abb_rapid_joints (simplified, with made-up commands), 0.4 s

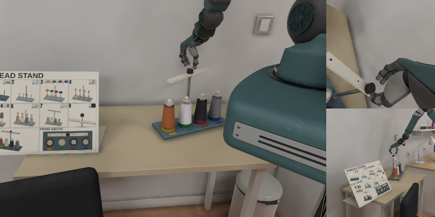R joints 36 33 120 -16 -25, 504 -322 1056, -2 -30 -95, 96 -28 7, 33, tips 15 23 124, 24 71 125, 6 70 125. Torso joints 800. Base. Camera 22 497 1309, 54 -72 -44, -79 -61 3
MoveAbsJ [35.9,32.9,119.6,-16.4,-24.6], v10, fine, tool0;
g_MoveTo 33.0;
Set_thumb [15.0,22.7,124.1];
Set_index [23.7,71.0,125.1];
Set_middle [6.3,70.4,125.4];
Set_torso [799.7];
Set_base [0.0,0.0,0.0];

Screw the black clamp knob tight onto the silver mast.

MoveAbsJ [35.9,35.9,119.0,-18.9,-24.6], v50, fine, tool0;
g_MoveTo 32.9;
Set_thumb [15.2,22.7,124.0];
Set_index [23.7,70.9,125.1];
Set_middle [6.3,69.8,125.1];
